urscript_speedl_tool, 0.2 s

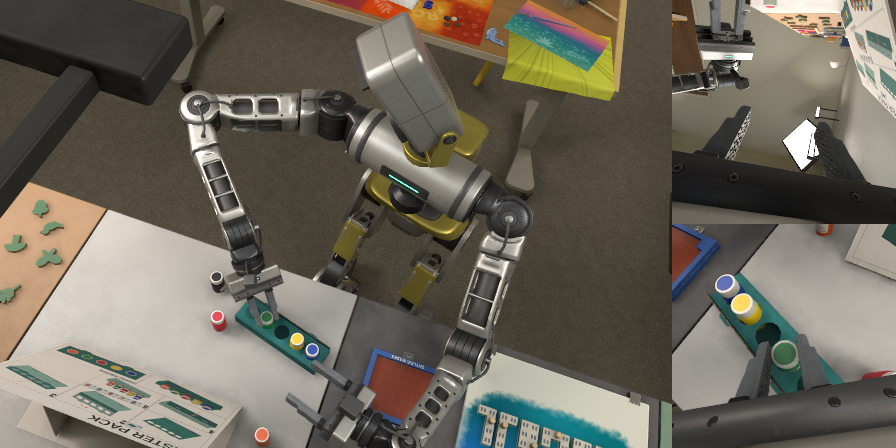R -59 1170 433, 30 74 -60, -90 0 -44, 27. L 27 1028 254, -83 1 56, -56 -18 -81, 70. Base. Camera 1240, 7 86 50, 100 -8 0

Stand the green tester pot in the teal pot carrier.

speedl(in_tool([-0.015, -0.004, 0.016, 0.00, 0.00, 0.00]), a=5) # right
rq_move(203) # right
speedl(in_tool([0.000, 0.000, 0.000, 0.00, 0.00, 0.00]), a=5) # left
rq_move(92) # left
set_base([0.000, 0.000, 0.00])
